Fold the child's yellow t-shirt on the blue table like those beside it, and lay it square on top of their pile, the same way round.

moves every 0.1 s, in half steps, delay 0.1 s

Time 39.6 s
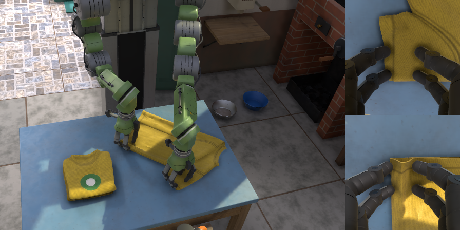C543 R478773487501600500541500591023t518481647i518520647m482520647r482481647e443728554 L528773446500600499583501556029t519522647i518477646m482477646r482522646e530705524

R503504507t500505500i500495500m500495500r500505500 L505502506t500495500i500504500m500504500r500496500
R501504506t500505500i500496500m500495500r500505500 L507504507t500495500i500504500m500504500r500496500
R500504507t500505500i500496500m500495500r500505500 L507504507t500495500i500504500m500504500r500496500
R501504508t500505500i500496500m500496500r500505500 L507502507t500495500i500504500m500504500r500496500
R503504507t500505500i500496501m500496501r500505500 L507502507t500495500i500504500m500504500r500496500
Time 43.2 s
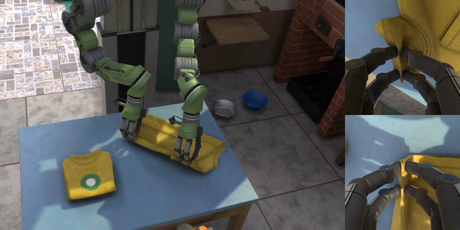C543 R480768493489596475539527588000t518494647i518510647m482508647r482492648e437729563 L536757459502593464562527574000t518503647i518488647m482490647r482506647e533727552

R503494512488500506500 L513488534486468505500
R505496514488500506500 L513492537486468505500
R505496514488500506500 L515494538488468503500
R505498514488500506500 L513496537489468505500
R503500512486500505500 L513498537489468505500
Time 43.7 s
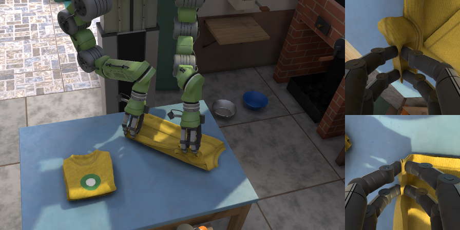C543 R481767495484592465538538584000t518494647i518510647m482508647r482492648e435730564 L539754468510589455537539584000t518503647i518488647m482490647r482506647e532732565

R503500512488500503500 L513502537488470506500e497520545
R506500512489500505500m500457467 L511504535488472506500e497520545
R505500511488500506500e500502497 L513506534488474506500e499520542
R505500511488500506500e490494500 L512508531488476506500
R505502511489498505500 L512512531490478507500
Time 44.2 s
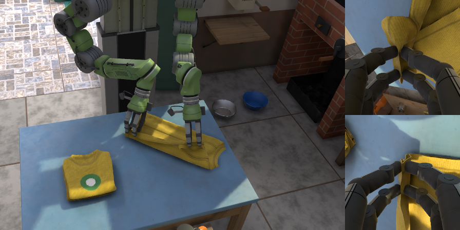C543 R482767498480587455536549580000t518494647i518510647m482508647r482492648e432731565 L543755477517584449513549586000t518503647i518488647m482490647r482506647e532736576

R503504510489498505500 L510512530490482507500
R502504511489500505500 L508514526490486507500
R503504510489500505500 L508514523488488506500
R501504508489500505500 L508516520487490508500
R503504507489500505500 L508518520487494508500
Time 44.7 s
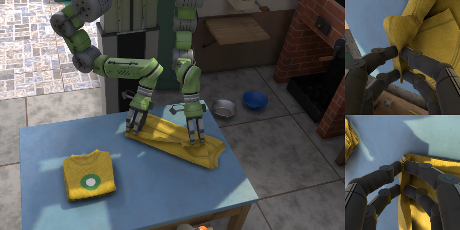C543 R483768500476582447533558575000t518494647i518510647m482508646r482492648e430731565 L546759483519580444497558582000t518503647i518488647m482490647r482506647e532739588

R501504506490500503500 L505516516490496507500
R501504506490500503500 L505516514491498506500
R501504506492500504500 L505514511491498506500
R500504503492500504500 L503516510491500506500
R500504503493500503500 L501514508489502505500
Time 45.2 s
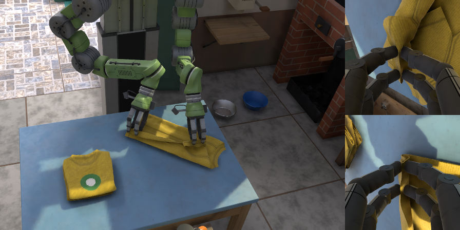C543 R484769501473576441531565570000t518494647i518510647m482508646r482492648e429731564 L547763486516576437491564576000t518503647i518488647m482490647r482506647e532741597

R500504503493500503500 L503514507489502505500
R500504503493500503500 L501512506492502504500
R500502503493500503500 L499510504494504505500
R499502502496500502500 L500510503493504503500
R499502502496500502500 L500508503493502503500
